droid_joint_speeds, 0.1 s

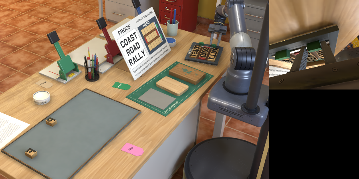R joints 57 72 40 13 107 18, 369 -394 38, -15 64 -75, -97 -23 0, 34. Torso joints 445. Base. Camera -407 1691 1189, 45 -68 -57, -83 -55 0

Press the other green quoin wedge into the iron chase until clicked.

[0.00, -0.08, 0.01, 0.00, 0.06, 0.01, 0.60, 0.000, 0.000, 0.000, 0.00]
